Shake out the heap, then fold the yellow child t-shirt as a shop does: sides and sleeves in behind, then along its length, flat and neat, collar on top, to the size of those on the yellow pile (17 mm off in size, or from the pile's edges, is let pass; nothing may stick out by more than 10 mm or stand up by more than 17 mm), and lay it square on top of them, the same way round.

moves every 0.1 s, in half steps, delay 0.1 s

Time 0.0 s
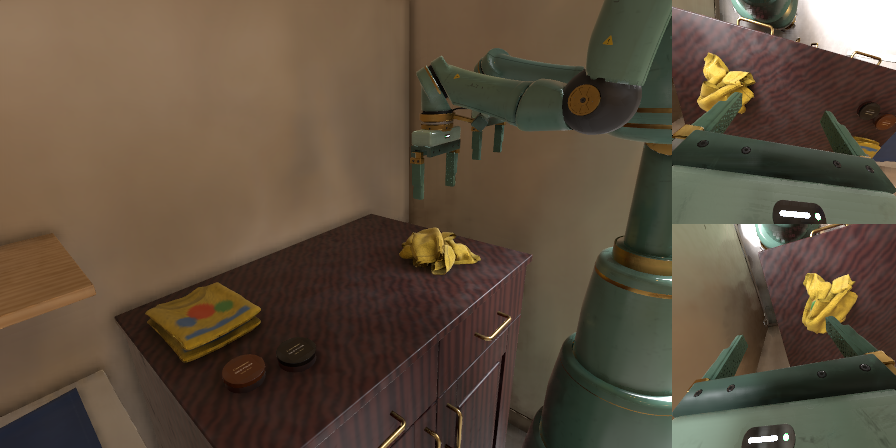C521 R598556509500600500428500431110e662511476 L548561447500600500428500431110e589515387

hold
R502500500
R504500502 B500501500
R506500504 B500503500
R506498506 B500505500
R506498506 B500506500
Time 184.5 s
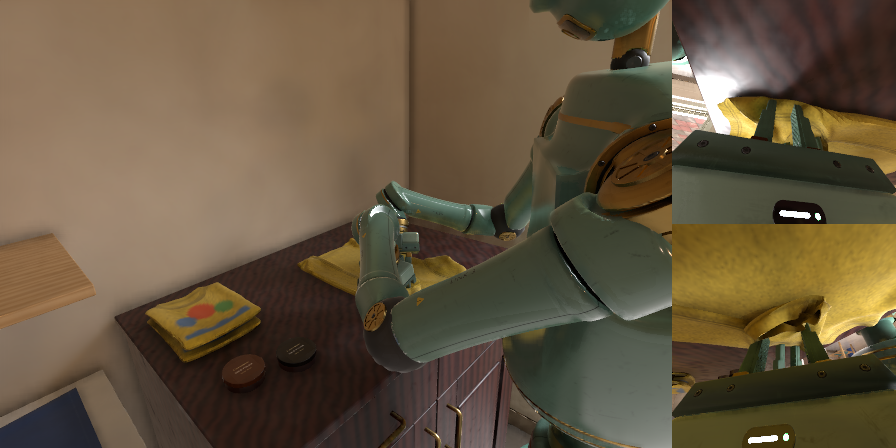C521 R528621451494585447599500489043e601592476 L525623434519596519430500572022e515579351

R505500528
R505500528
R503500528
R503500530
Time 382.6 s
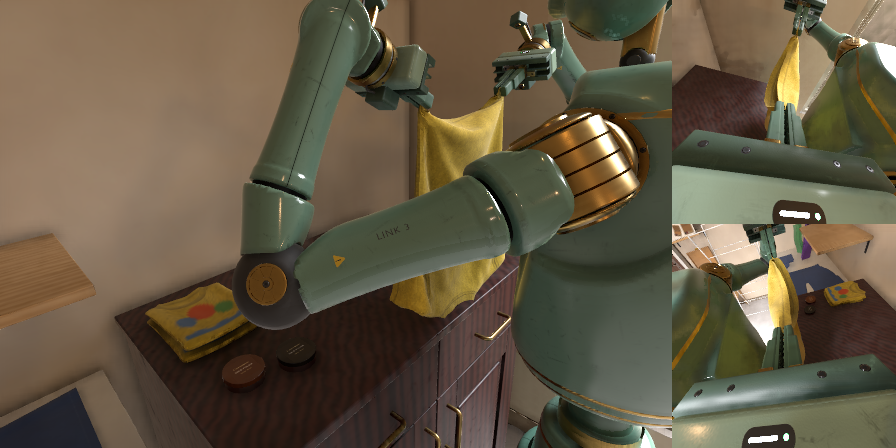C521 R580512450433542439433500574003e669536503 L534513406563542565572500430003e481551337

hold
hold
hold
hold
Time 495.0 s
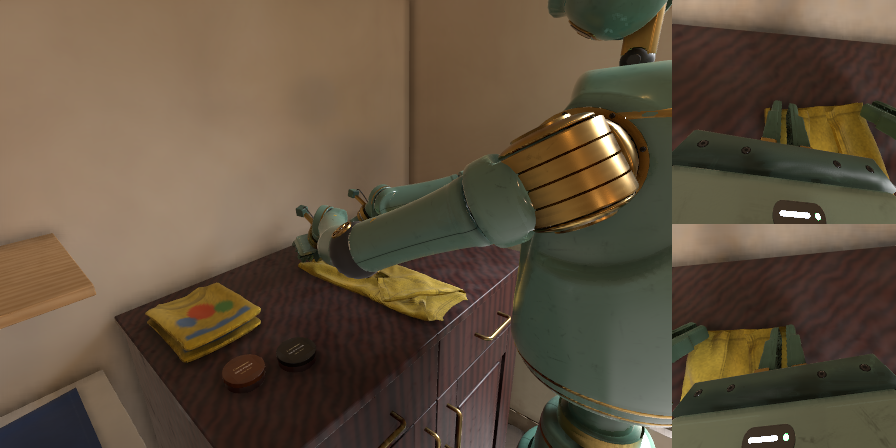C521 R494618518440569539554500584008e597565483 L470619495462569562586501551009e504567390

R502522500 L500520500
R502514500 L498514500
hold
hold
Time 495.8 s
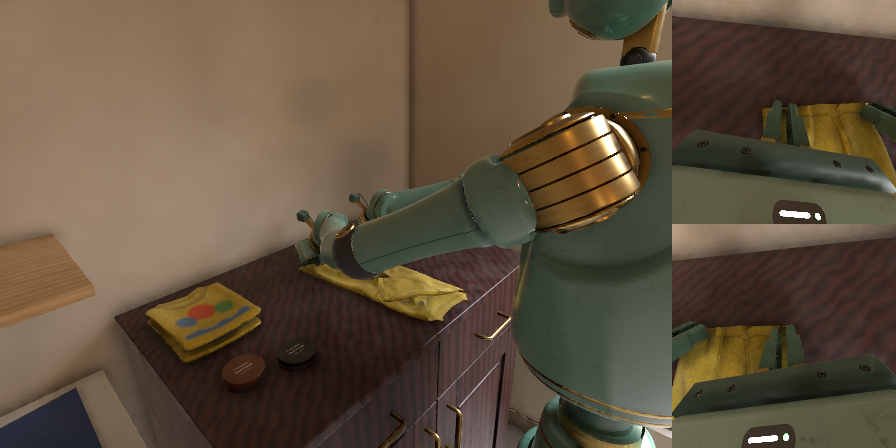C521 R495621517440569539554500584008e597566482 L471621494462569562586501551009e505568391

R514472488 L510474486
R522482483 L515482478
R527494477 L521494471
R529500475 L523502467
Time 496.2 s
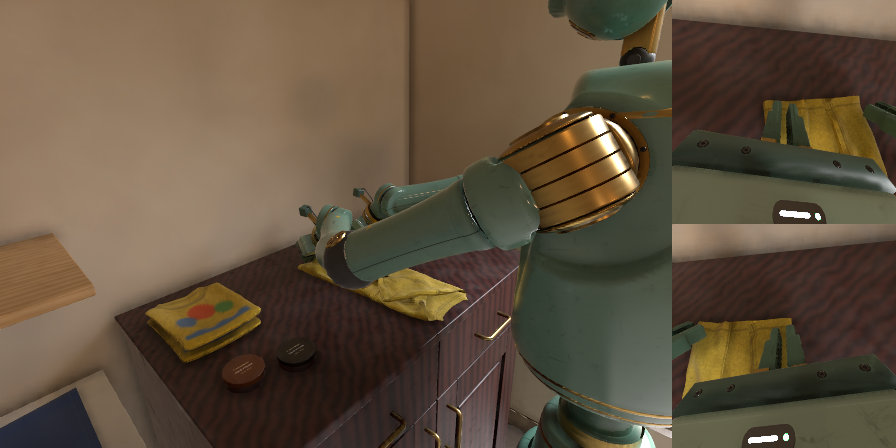C521 R499617514440569539554500584008e602567485 L473617490462569562586501551009e502569386

R527504475 L523502469
R520510484 L516510480
R510520492 L506518492
R504524498 L502526496
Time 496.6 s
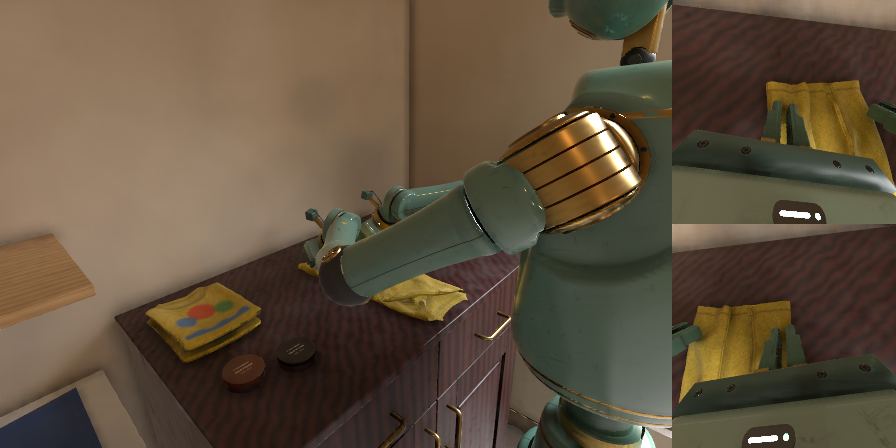C521 R504618510440569539554500584008e608569487 L477618485462569562586501551009e500572379

R502522500 L500522498
R502512500 L500512498
R502502498 L502502498
R502486498 L504488498
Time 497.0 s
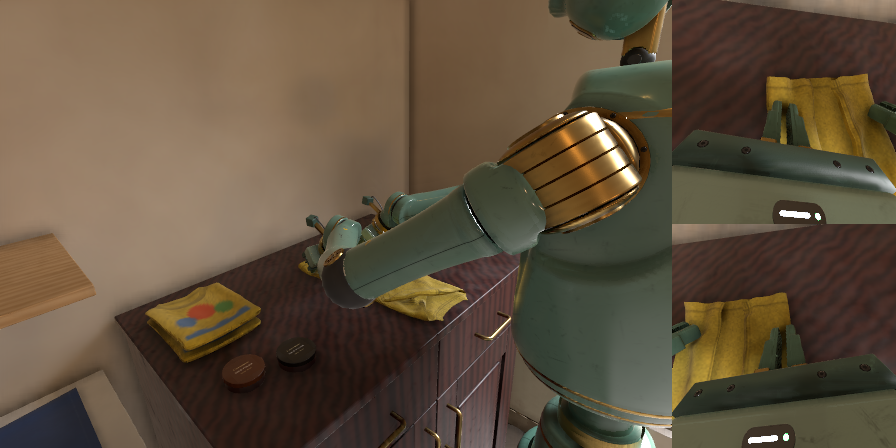C521 R504622510439569539554500584008e608571486 L477622485462569562586501551009e501574379

R504470496 L506472498
R504456496 L506458496
R504458496 L506456496
R502472496 L504472498
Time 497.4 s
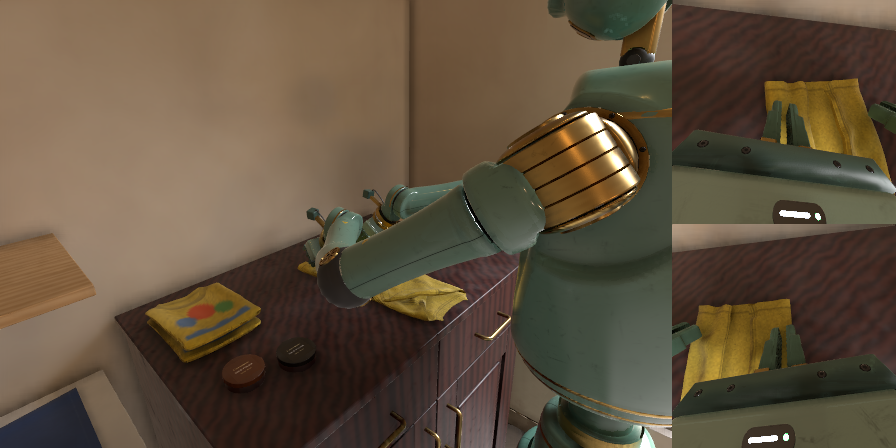C521 R505615510440569539554500584008e610570488 L478616484462569562586501551009e500573378

hold
hold
hold
R506496496494512500540 L504496494500488492540
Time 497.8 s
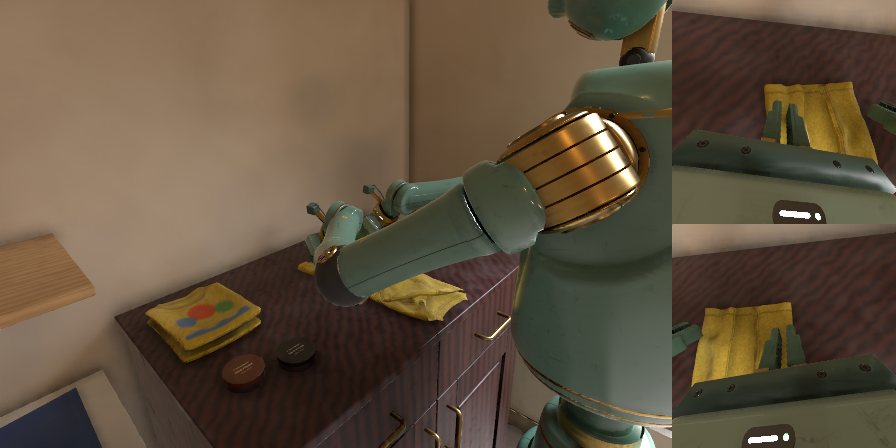C521 R505613509440569539554500584008e610569489 L478614484462569562586501551009e499572378

R510492492484524500540 L508492490500474484540
R512490490480532500540 L510490488500468480540
R510490490480532500540 L510490488500468480540
R510490490480532500540 L510490488500468480540
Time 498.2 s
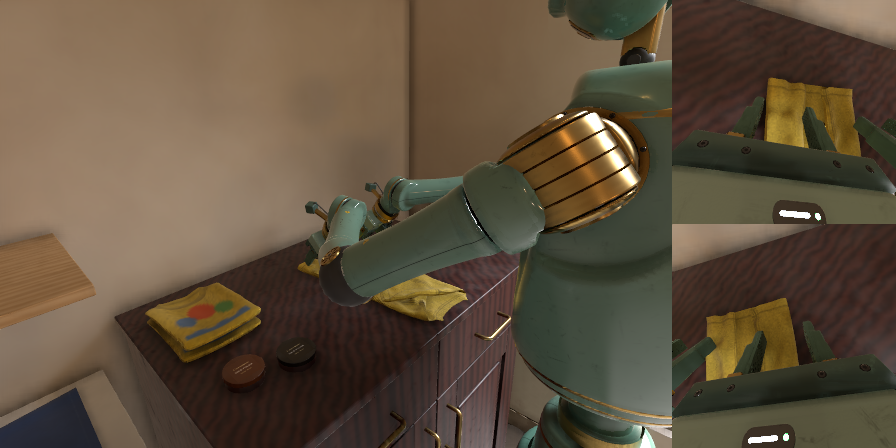C521 R506612508445573541566507575052e609569488 L480613483460573556577493563055e500573379

R512490490480532500518 L510490488500468480515
R512490488480532500500 L510492488500468480500
R512490490480532498500 L510492488500468480500
R512492488480532498500 L512492488500468480500
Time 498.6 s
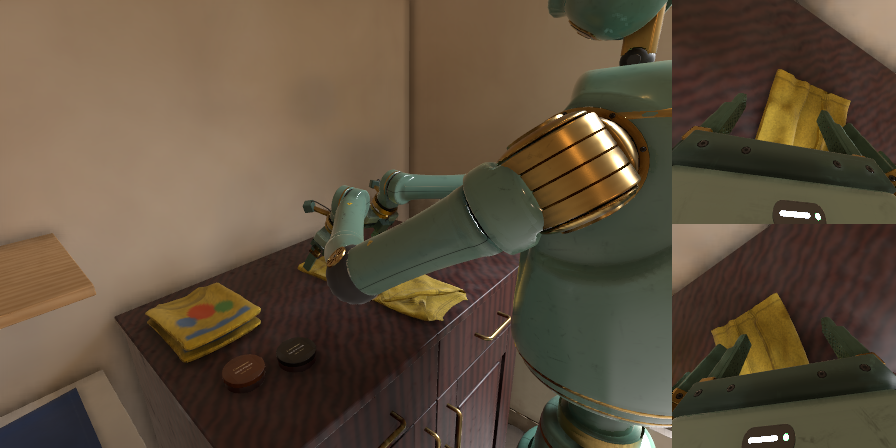C521 R509610506455580541582519553099e606570486 L482611480460579546557482580099e503574382

R512492488480532500500 L512490488498468480500
R512492488480532500500 L512490488498468480500
R512490488480532498500 L510490488500468480500
R512490488480532498500 L512492488500468480500
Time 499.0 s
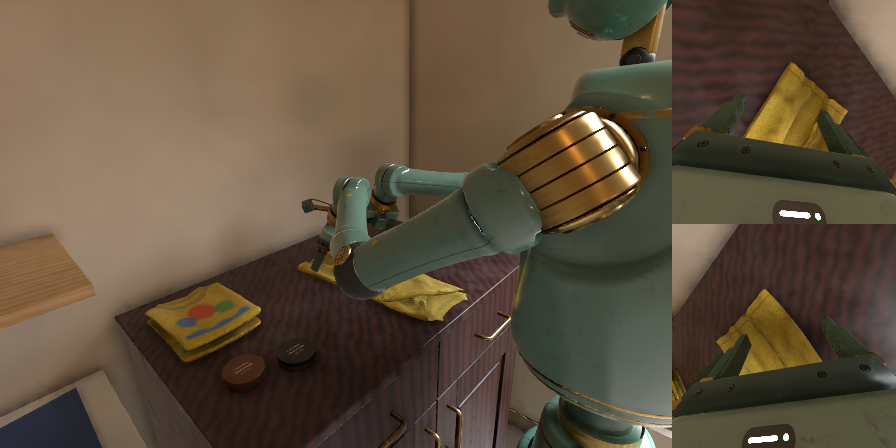C521 R511609503465586538592525530099e603570483 L484609478463585536533476591099e506574385

R510490488480532500500 L512492488500468480500
R510490488480532500500 L512490488500468480500
R512490486480532500500 L512490488500468480500
R510490486480530500500 L514490488500470480500
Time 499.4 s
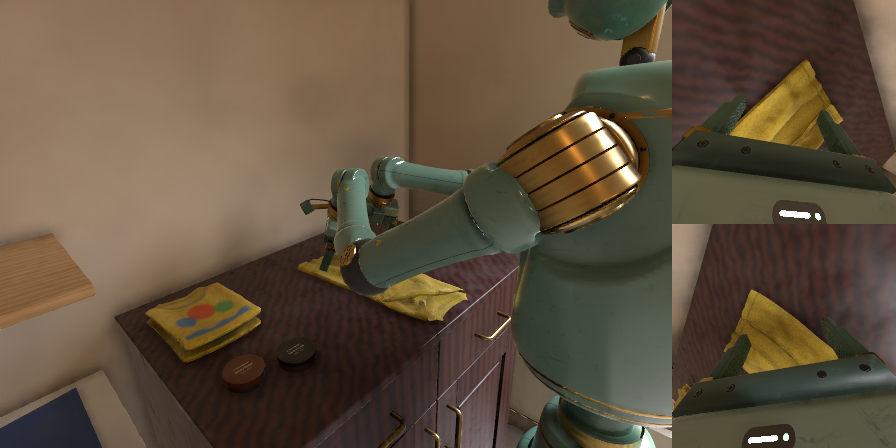C521 R513607501473591532596528503099e600570481 L486607475468590528507472596099e508574388

R510490488480530498500 L514490488500470480500
R510490486480532498500 L514490490500468480500
R512490486480532500500 L512490490498468480500
R512490486480532500500 L512490490498468480500
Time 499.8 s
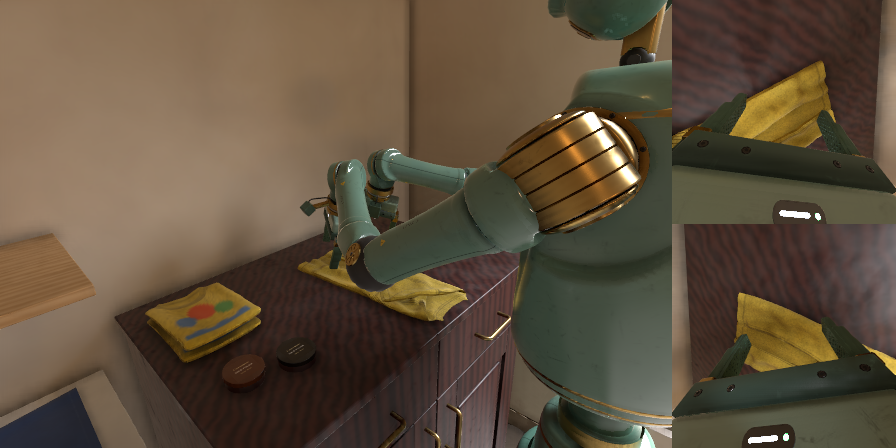C521 R515605498479595525595526481099e597569479 L489605473475594523484473595099e511574391

R510490486480532500500 L514488490500468480500
R508488486480532498500 L514488488499468478500
R510488486480532498500 L514490488499468478500
R510488486480530500500 L514490490500468480500
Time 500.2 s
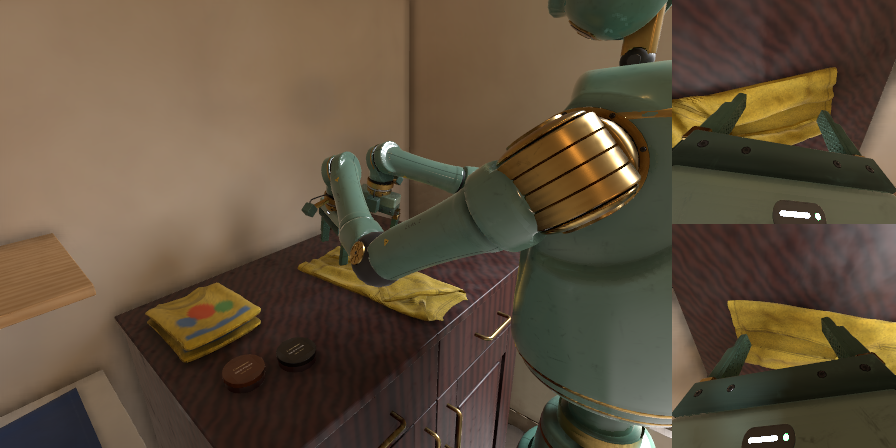C521 R517603495484598514586521453099e596569478 L492603471487598517456479587099e513573394

R510490486480530500500 L514490492500470480500
R510490486480532500500 L514488492500470480500e514502510
R508490486482530500500 L512490490500470482500
R504492490488518500500 L510494494500480488500
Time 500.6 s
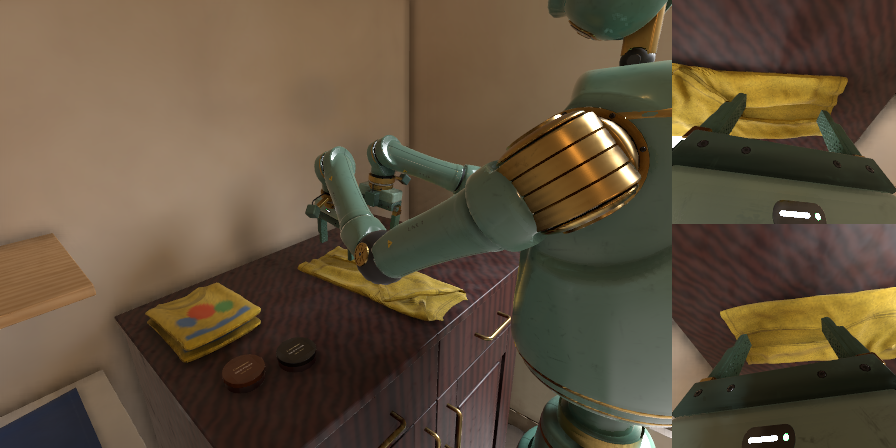C521 R519601493485599504574514434099e595569478 L494601469496599516437485577099e515573395

R502496496
hold
hold
R520500480498500498500 L519498478498500498500
R539498459 L537498459496500498500e503532472
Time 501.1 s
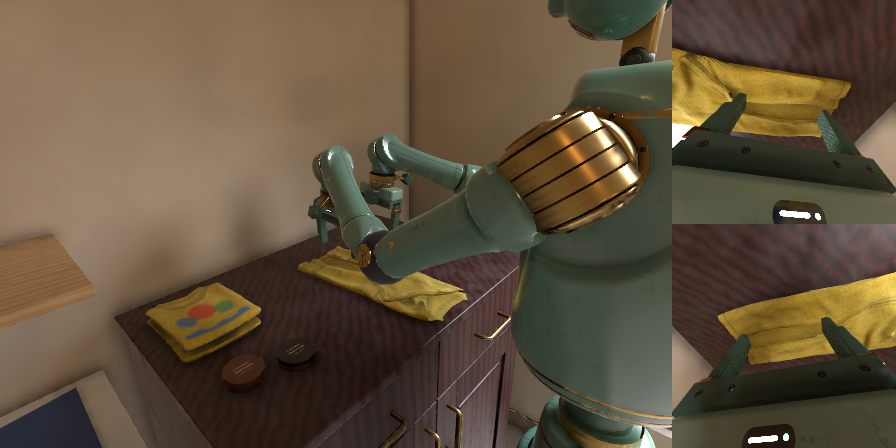C521 R519600492485599500568510428099e596569478 L495601468500599515430489571099e516574396

R551498449498500496500 L547498449496502498500e481528456
R549498449496500496500 L549498449496502496500e457510447
R547500451496500496500e541498531 L549500449e445496443
R545500453496498496500e539490535 L545502451496500496500e443486449
